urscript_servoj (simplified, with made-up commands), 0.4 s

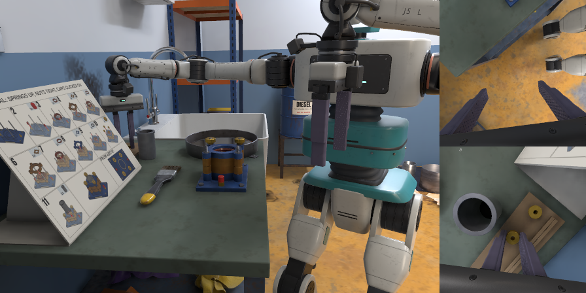R joints 87 86 -80 74 -92 96 -72, 382 -629 39, 0 0 -100, 87 -49 0, 27. L joints 106 22 -86 92 106 -99 -19, 443 65 143, 0 0 -100, -100 1 0, 106. Torso joints 300. Base. Camera 1064 267 331, -77 -58 -27, -59 80 -2
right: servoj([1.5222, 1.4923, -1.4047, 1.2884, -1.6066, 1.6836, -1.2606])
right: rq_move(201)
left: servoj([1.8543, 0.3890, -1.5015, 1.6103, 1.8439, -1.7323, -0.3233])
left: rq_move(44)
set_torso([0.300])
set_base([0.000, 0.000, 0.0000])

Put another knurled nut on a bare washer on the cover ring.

right: servoj([1.6520, 1.4428, -1.2734, 1.3081, -1.6621, 1.9411, -1.2043])
right: rq_move(255)
left: servoj([1.8544, 0.3901, -1.5012, 1.6113, 1.8440, -1.7322, -0.3232])
